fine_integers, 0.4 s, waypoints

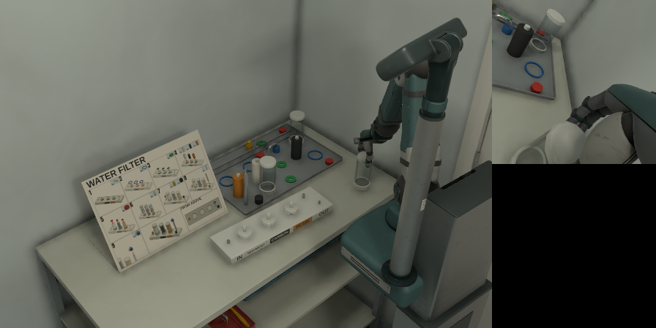R 426 -199 136, 0 0 -100, 86 -51 0, 51, tips 16 11 125, 24 77 125, 6 77 125. Base. Camera -696 1084 1378, 65 -46 -61, -58 -81 -1
42614,-19909,13592,-27293,-15465,-27,5072,1553,1122,12458,2392,7678,12513,631,7710,12499,0,0,0

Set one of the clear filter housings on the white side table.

42432,-20046,13501,-27330,-15453,75,3572,1649,3200,12178,2271,6618,12348,622,6647,12225,-2,0,0
